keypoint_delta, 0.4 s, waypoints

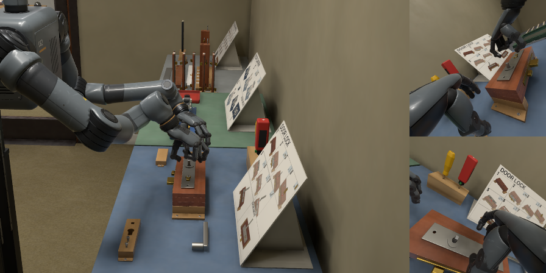R -32 705 1566, 1 100 4, 98 0 -18, 34, tips 17 12 111, 27 82 113, 6 44 77, -13 40 67. L -15 737 1773, 17 93 -32, -75 33 57, 64, tips 17 -6 124, 27 -87 125, 6 -87 124, -13 -40 67. Base. Camera 826, 1 37 93, 100 -3 0

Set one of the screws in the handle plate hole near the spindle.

R500500500439501511561501489t500476511i502523510m500562547r500499499 L500500500497502502504499497t500500500i500500500m500500500r500500500 B500500500
